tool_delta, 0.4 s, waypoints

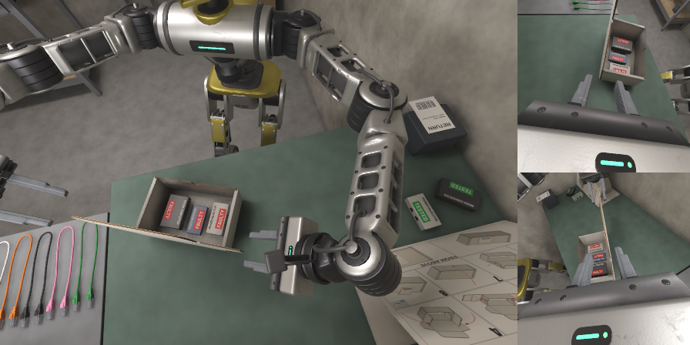R -373 342 102, 80 58 -14, -18 0 -98, 40. L -45 452 41, -73 67 14, 18 0 98, 41. Base. Camera 641, -7 91 40, 100 8 0

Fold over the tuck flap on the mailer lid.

R501502522501500501500 L501499523499500499500 B500500500
